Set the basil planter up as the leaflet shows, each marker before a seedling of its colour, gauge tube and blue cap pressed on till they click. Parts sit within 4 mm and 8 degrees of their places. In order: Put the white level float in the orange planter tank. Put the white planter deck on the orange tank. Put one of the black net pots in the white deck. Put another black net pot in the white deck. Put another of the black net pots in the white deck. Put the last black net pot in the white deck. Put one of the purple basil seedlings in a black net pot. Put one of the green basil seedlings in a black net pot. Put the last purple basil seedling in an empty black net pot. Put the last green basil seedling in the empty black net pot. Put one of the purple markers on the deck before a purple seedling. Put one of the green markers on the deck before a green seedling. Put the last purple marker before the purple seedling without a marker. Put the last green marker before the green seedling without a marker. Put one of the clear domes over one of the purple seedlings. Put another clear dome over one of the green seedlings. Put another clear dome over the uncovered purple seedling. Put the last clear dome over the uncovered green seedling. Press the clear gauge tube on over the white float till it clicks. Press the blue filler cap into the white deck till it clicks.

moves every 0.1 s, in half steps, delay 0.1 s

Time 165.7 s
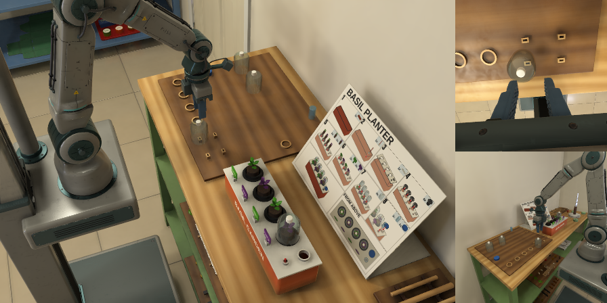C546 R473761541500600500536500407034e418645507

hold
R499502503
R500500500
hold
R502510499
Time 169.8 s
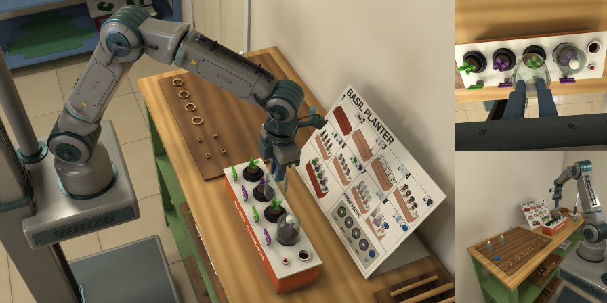C546 R524736454499600500536500407014e445656486

hold
hold
hold
R497520499
R497540499
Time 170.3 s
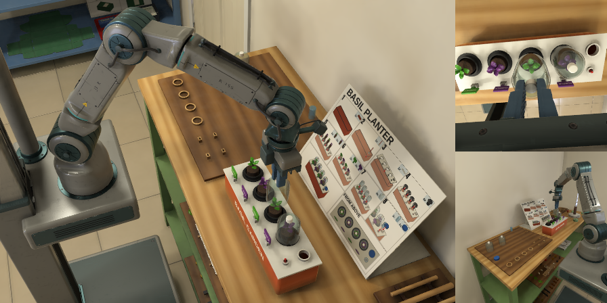C546 R524738454500600500536500407014e446656486

R497548499
R498542501
R498536501
R500532500
R500526500
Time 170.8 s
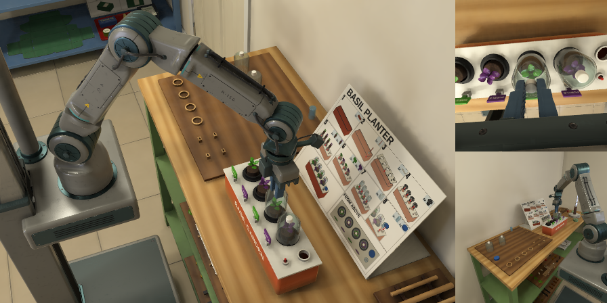C546 R523749454500600500536500407014e449658485

R500520500
R500510500
R500504500
hold
hold
R500500500500500500514
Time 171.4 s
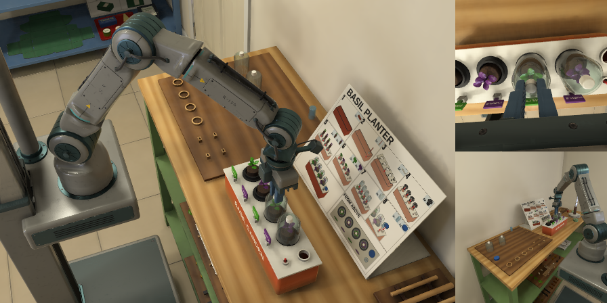C546 R523752454500600500536500407014e450659485

hold
hold
hold
R499486507
R498460517
R497446543
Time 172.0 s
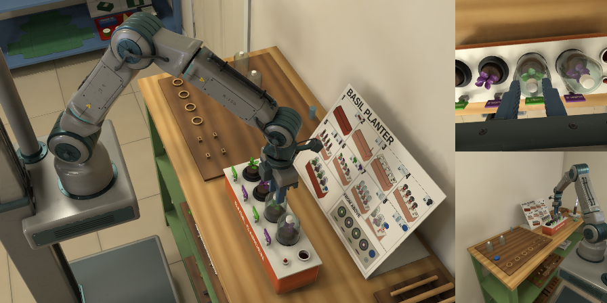C546 R523749456500600500536500407028e448657486

R496452578
R494468607
R495480616
R492488615
R494492614
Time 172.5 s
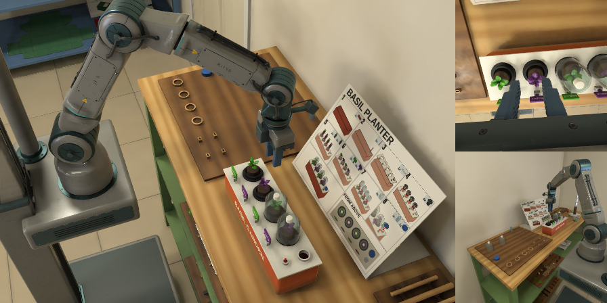C546 R522741481500600500536500407028e441653495

R493496617
R493500617
R493502617500500500503
R493502617
R493504617
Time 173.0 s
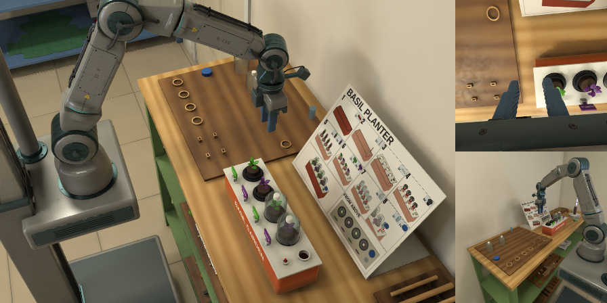C546 R521740512500600500536500407031e439652504

R495508616
R495510616
R493512617e509514548
R492514615502500499503e508518551
R492516615
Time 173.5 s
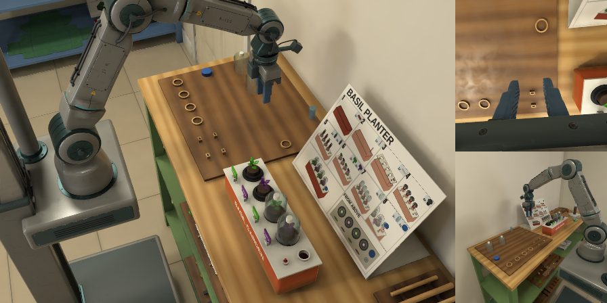C546 R519743542500600500536500407034e441656516

R494516614
R494518614
R494522614
R493526612
R493528612
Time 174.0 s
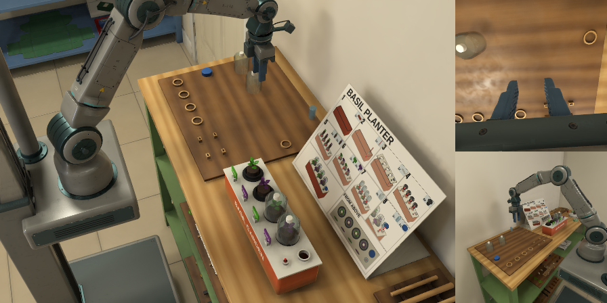C546 R518748572500600500535500406034e446664530

R492534611
R494542607
R494550602
R495554584
R497554555
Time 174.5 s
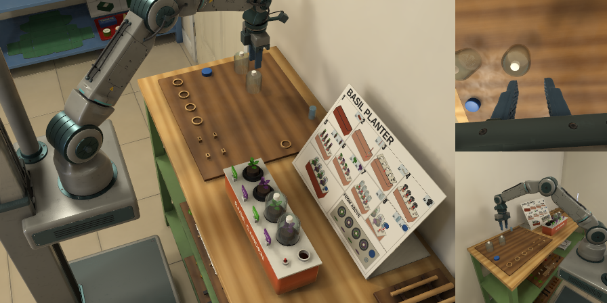C546 R516760599500600500535500406034e451679545

R499542526
hold
hold
hold
hold
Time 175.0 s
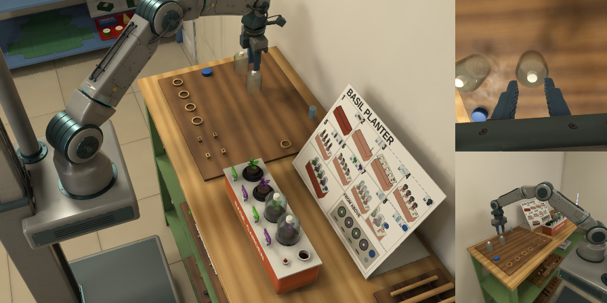C546 R516765602500600500536500407034e452682548

R502520499
R503538498
R502542499
R502530499
R499514498
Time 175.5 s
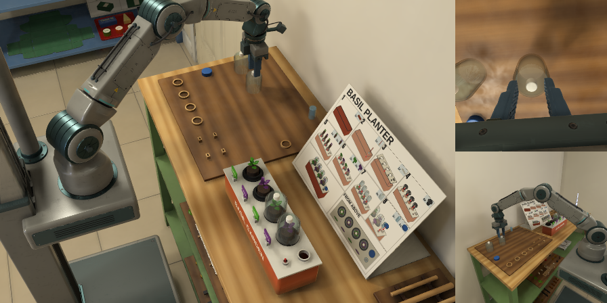C546 R517772602500600500536500407034e453685549

hold
hold
R500500500500500500477
hold
hold
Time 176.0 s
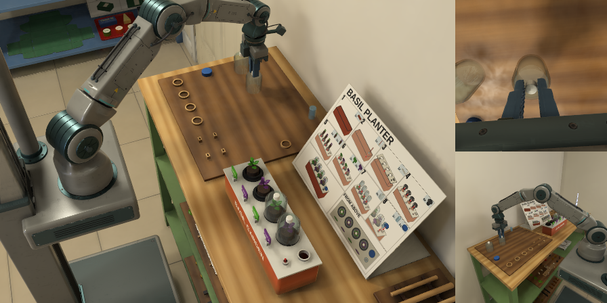C546 R517773602500600500536500407014e453685549

hold
R499496498
R501474497500500500495
R501448493
R501422477
R500410456
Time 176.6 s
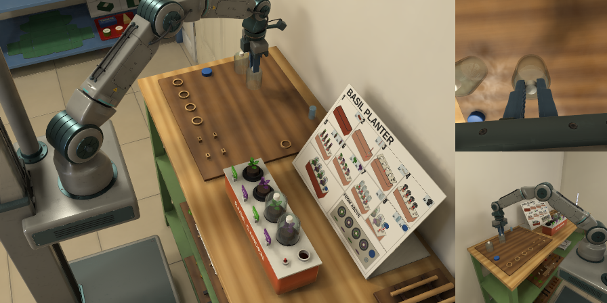C546 R517764600500600500536500407014e451680546

R502412435
R501422421
R502434411
R501442405
R503450400
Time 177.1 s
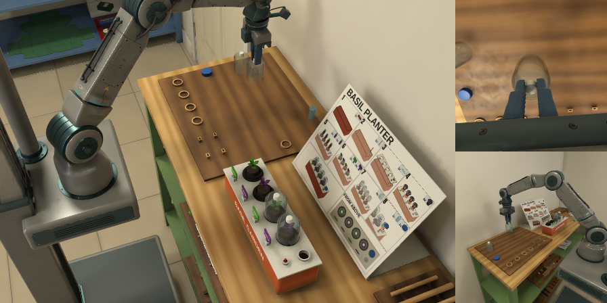C546 R517744579501600501536500407014e445665532

R501456396
R501462393
R503466392
R503470392498500501500
R502472391
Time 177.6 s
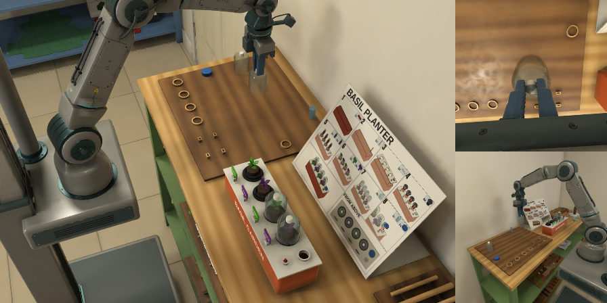C546 R517735552500600500536500407014e439655518

R502476391
R501480389
R501482389
R501484389
R501488389
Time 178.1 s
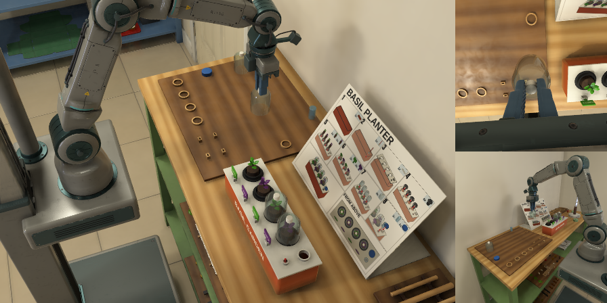C546 R517729523500600500536500407014e433650506

R503492388
R503496388
R501498389
R501502389
R501508389
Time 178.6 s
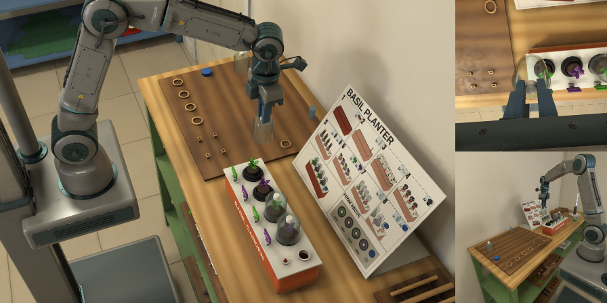C546 R517728493500600500536500407014e432649498

R502518391
R502528398
R501536426
R500540459
R501526486
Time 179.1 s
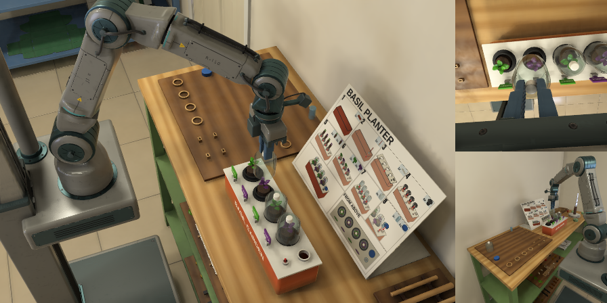C546 R517736471500600500536500407014e437651492

R501508497
R500500500
hold
R498504501
R498520501
R500536500
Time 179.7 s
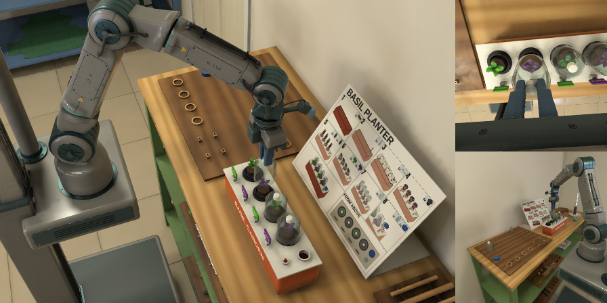C546 R517738471500600500536500407014e437651492

R500544500
R500544500
R500538500e515506505
R500532500e513506506
R498526501e509504504
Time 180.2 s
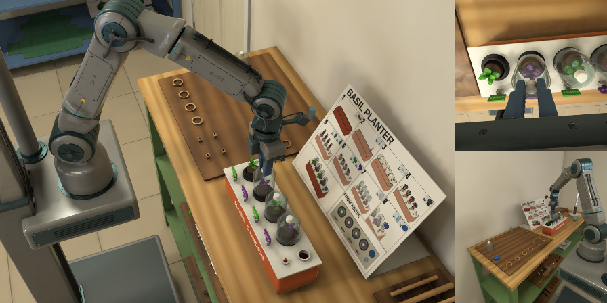C546 R517749471500600500536500407014e442653493

R499520498
R499510498
R500504500
hold
hold
R500500500500500500514
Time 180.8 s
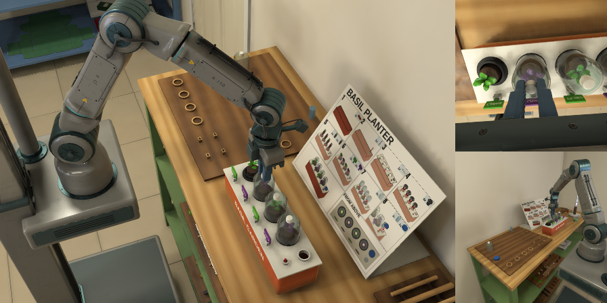C546 R517752471500600500536500407014e443654493

hold
hold
hold
R501496502
R499474510
R499452526
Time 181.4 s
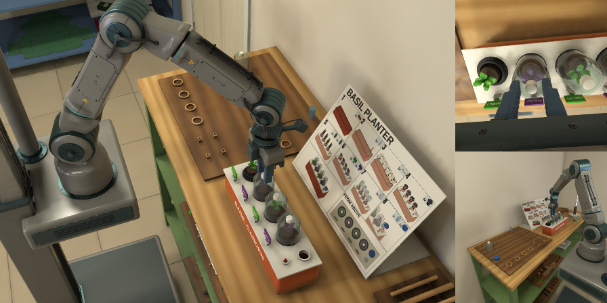C546 R517752471500600500536500407028e442653493

R495448560502500499500
R493460594
R492474611
R491484613499500498500
R491490613501500497500
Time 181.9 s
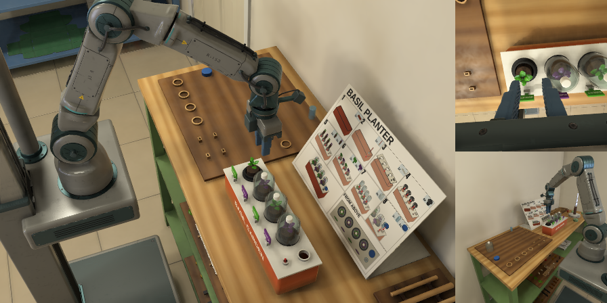C546 R516741492501600500536500407028e434650500

R491494613
R492498615502500499500
R492500615502500499503
R492500615
R491502613501500497500
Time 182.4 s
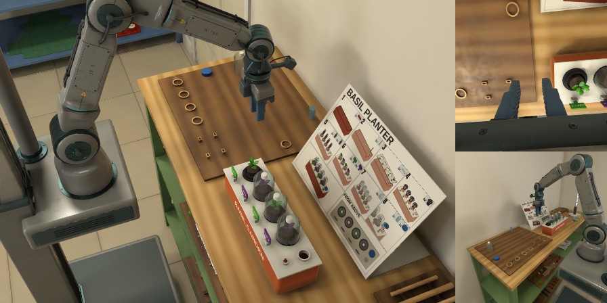C546 R514740522502600501535500406031e433650508

R491506613
R492506615
R492506615502500499500
R491510613501500497503
R491512613
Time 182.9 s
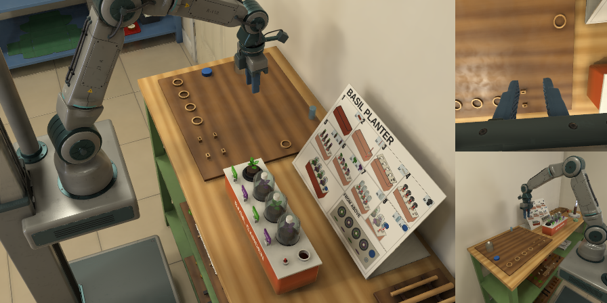C546 R512742552504600501535500406032e435653518

R491512613502498499500
R491514613503498498500
R493516612
R491518613501500497500
R491520613
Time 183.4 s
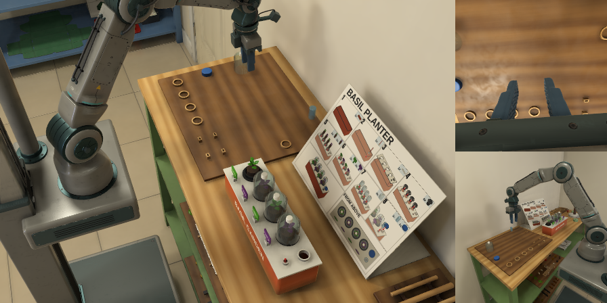C546 R510745581505600502536500407034e440662533

R490522612501500497500
R492526611
R493532610503500498500
R492536608
R494544602501500497500
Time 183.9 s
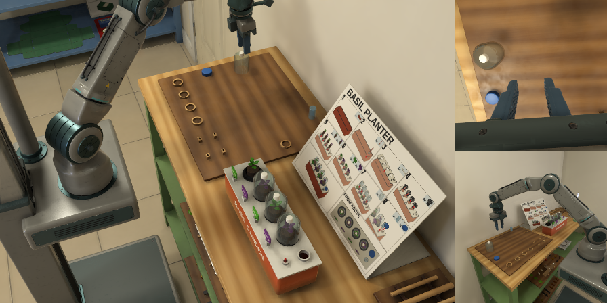C546 R508752611507600503536500407034e444677550

R493552594501500497500
R495554567
R497546539
R499526514
R500510504
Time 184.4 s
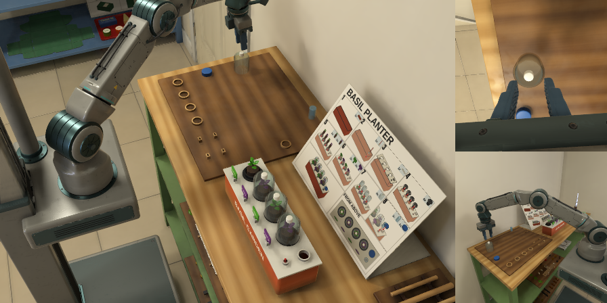C546 R507764629508600503536500407034e447692561

hold
hold
hold
R502520499
R502538499
R502542499
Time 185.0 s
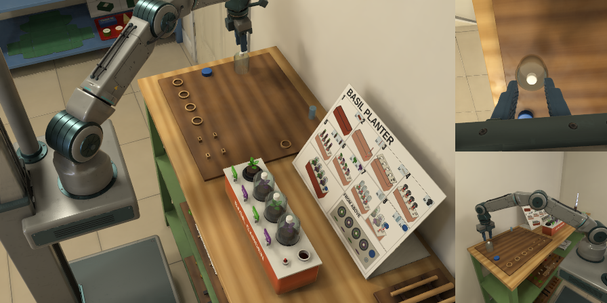C546 R507767629508600503536500407034e447694561

R500528500
R499514498
hold
R500500500
R500498500500500500477
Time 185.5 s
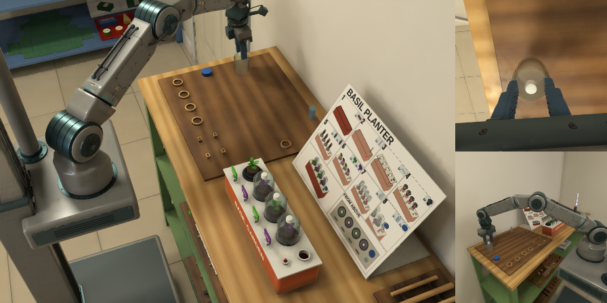C546 R507773629508600503536500407034e447695562

hold
hold
hold
R502496499
R501472497500500500496
R501444493500500500505
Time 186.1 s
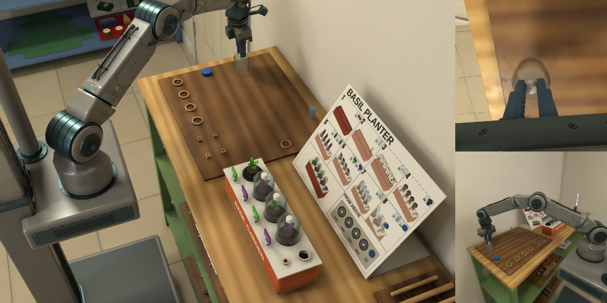C546 R507772629508600503536500407014e447694561

R502418471
R503408448
R503410425
R502422411
R504436401
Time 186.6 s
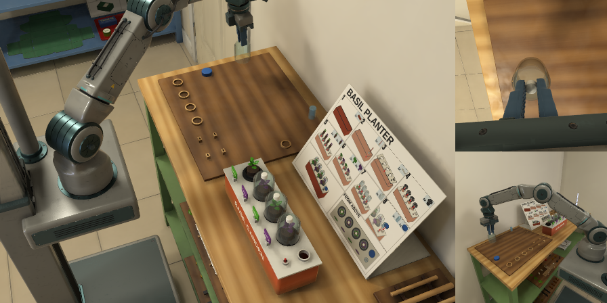C546 R507751617508600503536500407014e443676550

R505444396
R505452391
R504458390
R503462388
R504466385
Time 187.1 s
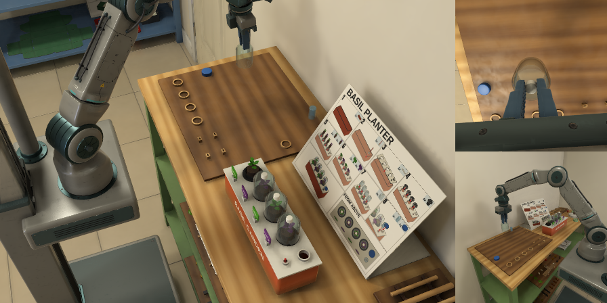C546 R508738589508600503536500407014e437659531

R505470384
R505474384
R505478384
R504480382
R504482382
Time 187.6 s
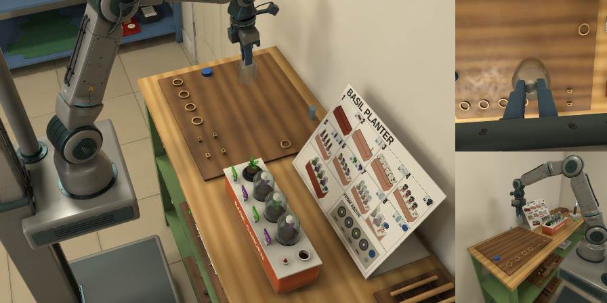C546 R509731559508600503536500407014e429650515

R504484382
R504488382
R504492382
R504496382
R504498382
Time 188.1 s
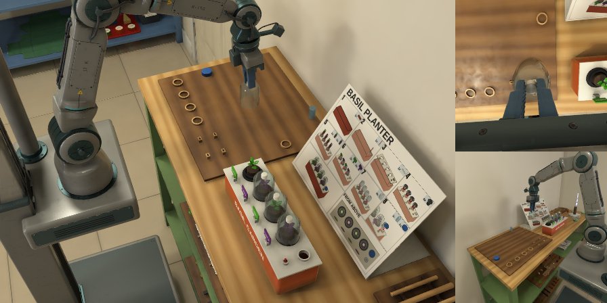C546 R510728528508600503536500407014e423646504

R506502381
R504508382
R505516384
R505526391
R503536420
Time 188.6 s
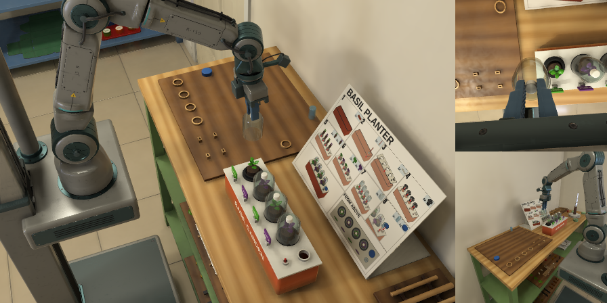C546 R511731497508600503536500407014e423646497

R501540453
R500528479
hold
hold
hold
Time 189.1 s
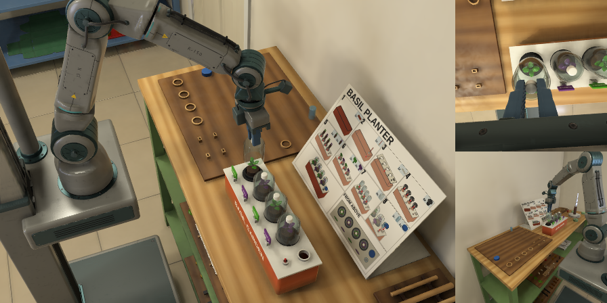C546 R511737488508600503536500407014e426646496

R499520503e508504509
R498540501
R498548501
R499542498
R499536498
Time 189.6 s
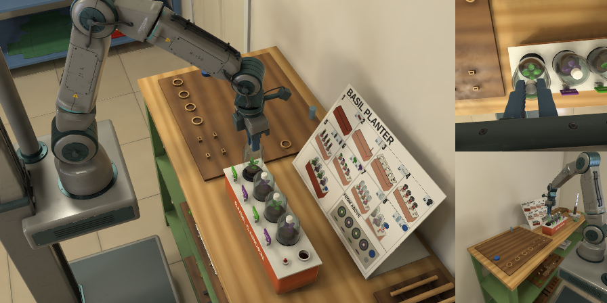C546 R511745488508600503536500407014e429648498

R500532500
R500526500
R500520500
R500512500
hold
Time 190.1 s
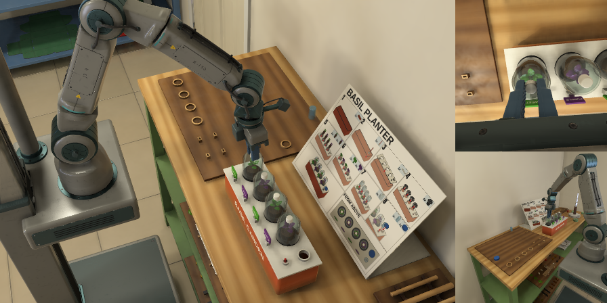C546 R511752488508600503536500407014e432649498

hold
hold
R500498500500500500514
hold
R500500500
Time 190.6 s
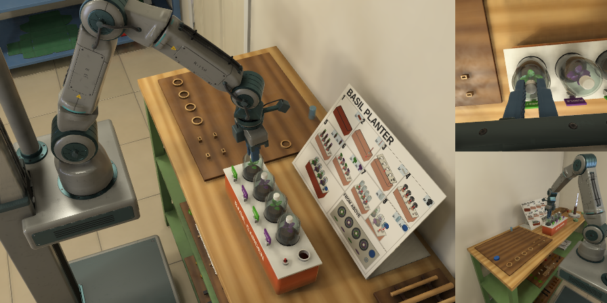C546 R511752488508600503536500407028e432649498

hold
R502486503
R506458510
R521446532
R541454564501500497500
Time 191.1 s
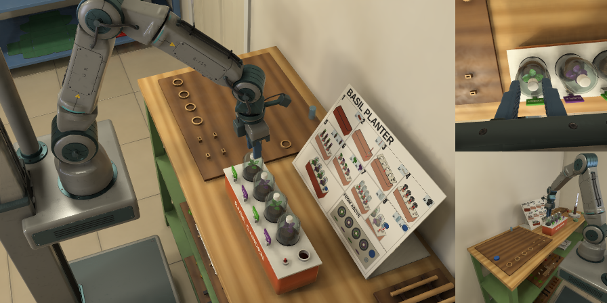C546 R513745491508600503536500407028e430648499

R559472588501500497503
R563488595501500497500
R563500595
R562508596502500496500
R563514598502500496505
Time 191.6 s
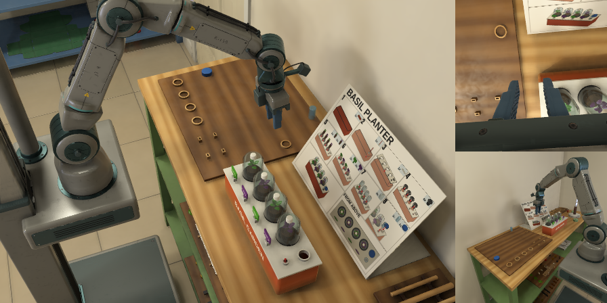C546 R529742515510599504536500407031e441654507

R563518595502500496500
R562524593
R561528594502500496500
R560532593502500496504
R560536590501500495500
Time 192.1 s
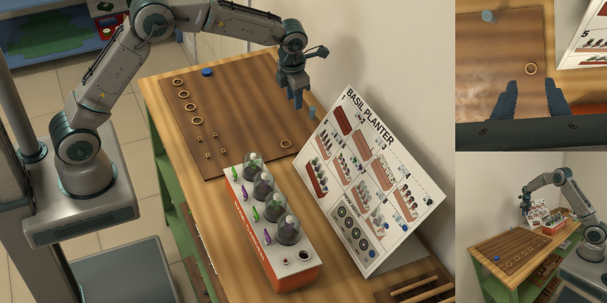C546 R545748540512599505536500407040e455667519

R559544588
R556552586
R553562580502500496500
R548574572
R535574554502500496500
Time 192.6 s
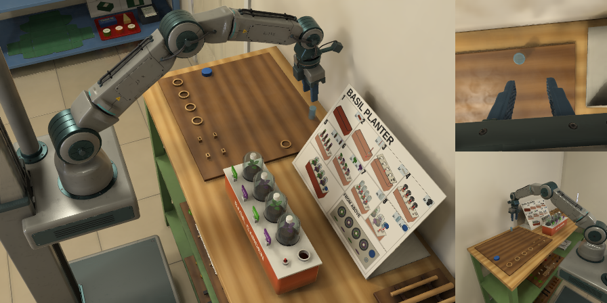C546 R560763561515599506535500406040e469688530

R521566529
R510544510501500497500
R504520502
hold
hold
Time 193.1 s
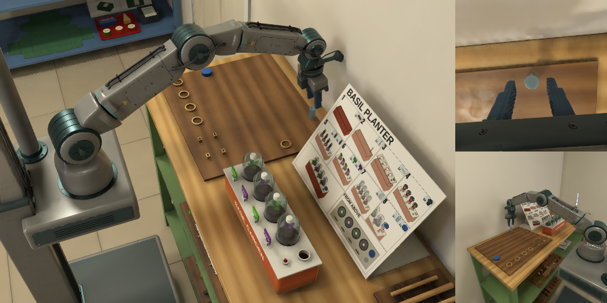C546 R563773566516599506536500407040e473696533

hold
hold
R500520500
R499538498
R499548498
R500540500
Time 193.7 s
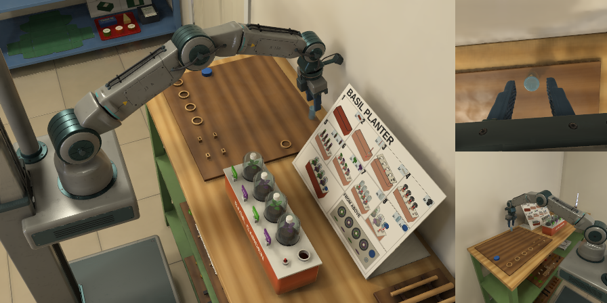C546 R563778565516599506536500407040e474698533

R500534500
R500524500
R500514500
hold
hold
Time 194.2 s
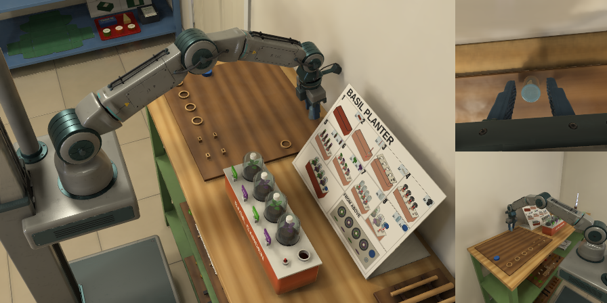C546 R563785565516599506536500407040e474701534

R500500500500500500470
hold
hold
hold
R499494498
